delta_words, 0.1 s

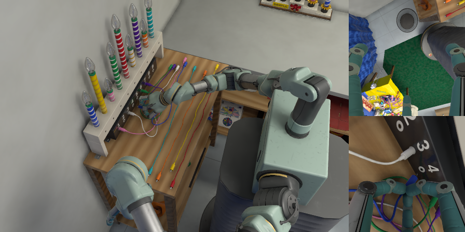R -171 1268 944, -65 72 25, -3 -35 94, 1, tips 0 -9 133, 6 3 129, -8 6 133. L -123 941 332, 0 100 0, 27 0 96, 142, tips 0 82 147, 71 -41 147, -71 -41 147. Base. Camera 1303, -2 82 58, 100 3 0

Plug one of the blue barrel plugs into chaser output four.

R left 6 down 3 away 3 cw 1 close 1t500506496i496498498m508494494 L right 1 B500500500
